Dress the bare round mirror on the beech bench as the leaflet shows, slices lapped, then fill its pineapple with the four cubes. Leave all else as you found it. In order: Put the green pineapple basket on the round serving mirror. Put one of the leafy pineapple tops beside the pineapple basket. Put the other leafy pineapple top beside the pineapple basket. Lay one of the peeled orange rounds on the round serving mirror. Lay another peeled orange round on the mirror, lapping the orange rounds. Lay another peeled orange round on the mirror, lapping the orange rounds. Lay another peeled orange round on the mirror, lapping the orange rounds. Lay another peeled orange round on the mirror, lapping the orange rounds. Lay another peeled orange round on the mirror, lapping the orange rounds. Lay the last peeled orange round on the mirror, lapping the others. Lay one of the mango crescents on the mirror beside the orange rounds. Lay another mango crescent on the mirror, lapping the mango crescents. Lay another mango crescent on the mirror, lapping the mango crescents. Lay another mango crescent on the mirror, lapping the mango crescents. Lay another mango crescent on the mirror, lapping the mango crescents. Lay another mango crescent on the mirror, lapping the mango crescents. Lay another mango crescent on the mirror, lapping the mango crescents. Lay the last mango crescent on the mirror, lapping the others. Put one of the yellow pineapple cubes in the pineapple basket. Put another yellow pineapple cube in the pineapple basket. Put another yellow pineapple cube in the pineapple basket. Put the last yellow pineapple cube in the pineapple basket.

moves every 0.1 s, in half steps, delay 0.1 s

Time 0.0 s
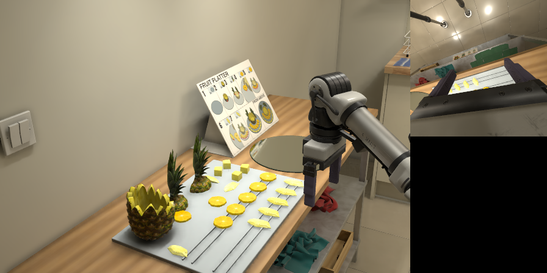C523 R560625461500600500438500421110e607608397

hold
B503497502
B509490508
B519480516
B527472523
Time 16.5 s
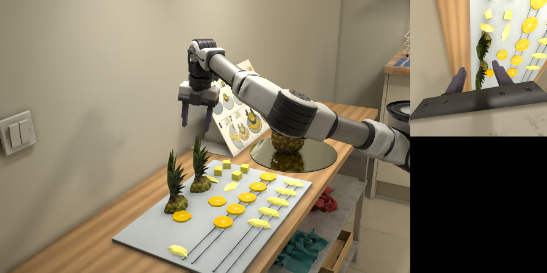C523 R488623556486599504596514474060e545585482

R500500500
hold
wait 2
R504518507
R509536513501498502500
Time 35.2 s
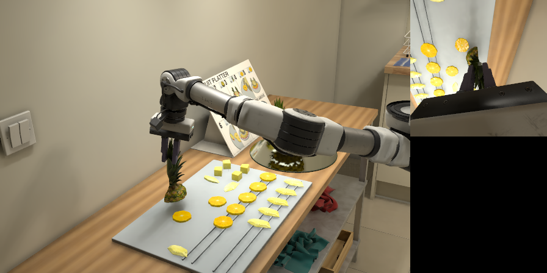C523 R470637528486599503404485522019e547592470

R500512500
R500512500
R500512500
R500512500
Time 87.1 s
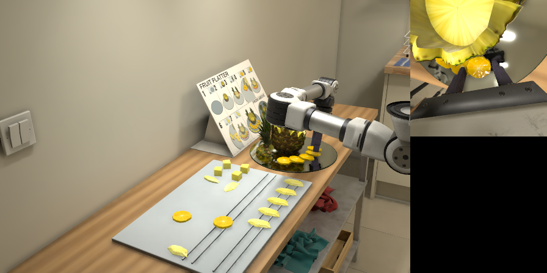C523 R594676625484598486509515598059e552611559

R497466495
R494456473502498499500
R488458446502496499500e477454450
R481468417502492499500e468442425
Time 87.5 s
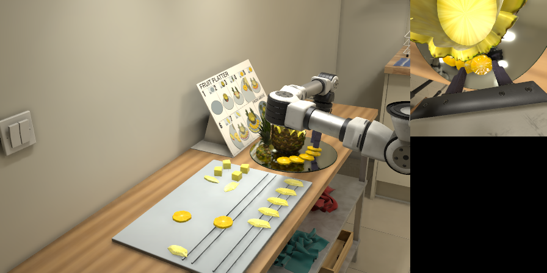C523 R593670623485598487509515598059e551609557

R475480397500490500500
R474490388503490501500
R474496388503490501500
R466496391502490499500
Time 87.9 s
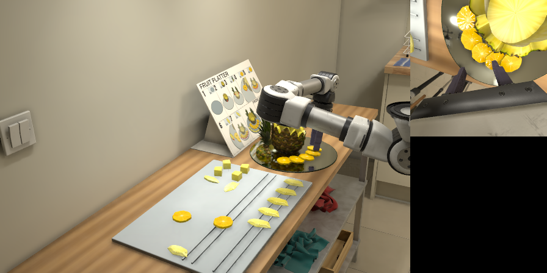C523 R588665603485598488503513599059e543600539

R457498392502488499500
R445500398502488499500e480504372
R436500403501488502500e488508369
R426498410501488502500
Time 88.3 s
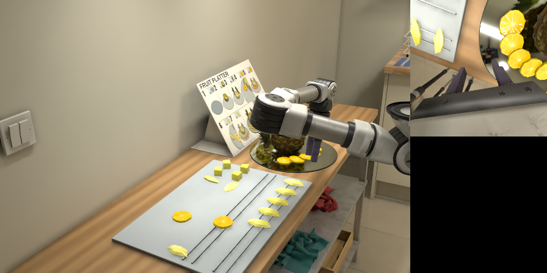C523 R580665581486598489495511599059e537599514

R421498416503486501500
R412498421502486499500
R408498426501486502500
R406498433501488502500
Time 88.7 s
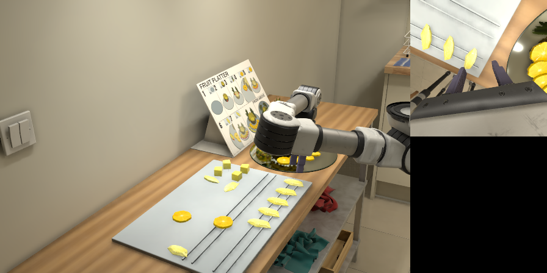C523 R564665564487599490486509599059e539601487

R403498437501488502500e529518409
R401498441503488501500
R398500443503488501500
R397500446502488503500
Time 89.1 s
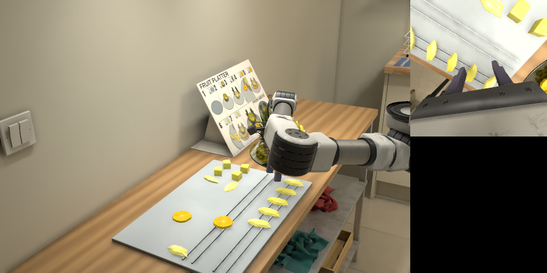C523 R544664551488599490477507597059e545604467

R397498446502488503500
R398498447502488503500
R398498447501488502500
R397498448501488502500
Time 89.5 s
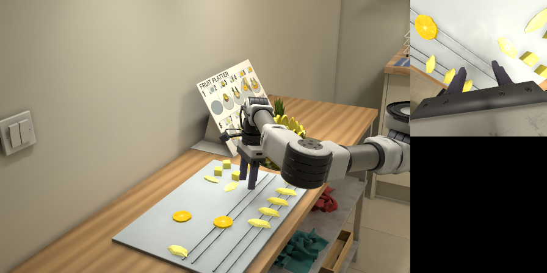C523 R523664540487599491469504595059e550605458

R397498448502488503500
R397500448504488502500
R399500449504488502500
R399502449502488503500
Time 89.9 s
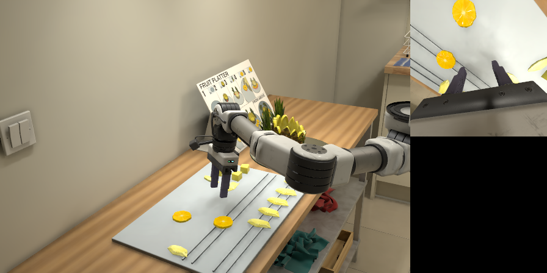C523 R501664530487599492461503592059e551607455

R403506451502488503500
R416512460501490502500
R437516470501492502500
R464512485
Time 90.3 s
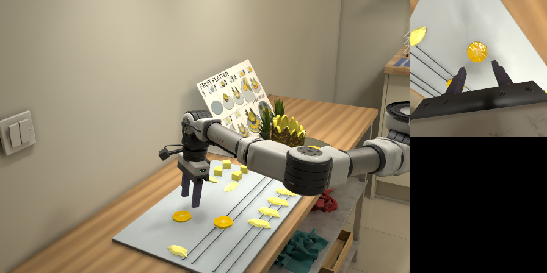C523 R481665520487599493453501588059e549609458

R488504496
hold
hold
hold
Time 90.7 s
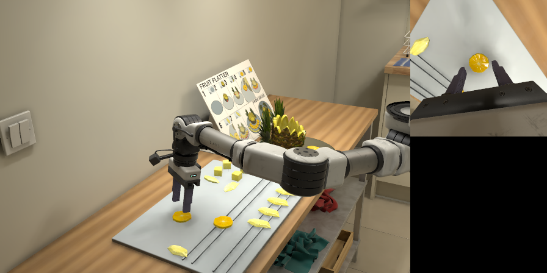C523 R477666518487599493452500588059e548610459

hold
hold
R501520502e499518498
R501538502500498500500
R500546500
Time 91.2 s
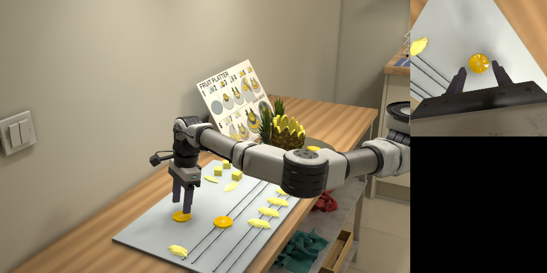C523 R477669518487599493452500588059e548611459

R500538500
R502524499
hold
R500500500
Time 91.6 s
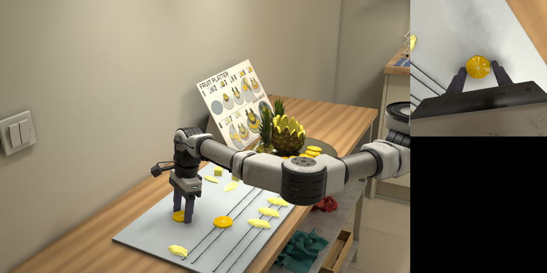C523 R477675518487599492451500587059e548615458

R500500500500500500497
hold
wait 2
R500500500500500500497
hold
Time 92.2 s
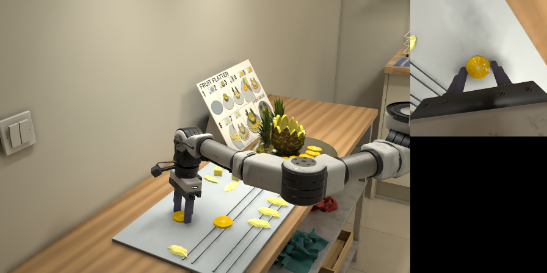C523 R477675518487599492451500587056e548615458

R500500500500500500497
hold
R500496500
R500484500
R500470500500500500497
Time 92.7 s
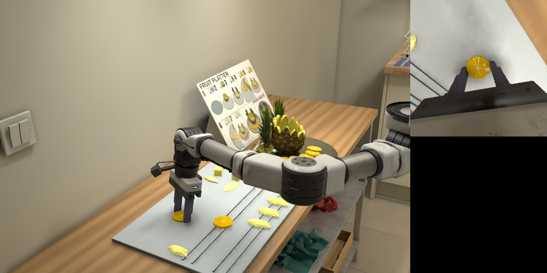C523 R477675518487599492451500587051e548615458

R500458500
R500458500
R500472500
hold
